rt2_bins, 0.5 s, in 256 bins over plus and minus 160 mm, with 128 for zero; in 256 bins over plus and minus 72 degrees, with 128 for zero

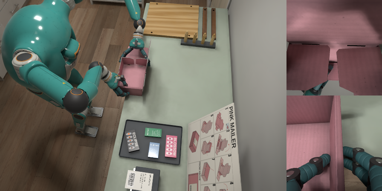R 460 -114 31, 56 6 -83, 5 -100 -4, 17, tips 0 -14 144, 12 20 147, -12 20 147. L 473 79 34, -2 -81 -59, 100 -2 0, 126, tips 0 86 138, 12 -83 141, -12 -87 138. Base. Camera 692 -752 1095, -11 50 -86, 99 16 -3

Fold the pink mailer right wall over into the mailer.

0 128 129 128 128 128 128 170 128 115 129 128 136 128 128 136 128 128 128 128 128 128 128 0 128 128 128 128 128 128 128 128 128 128 128 128
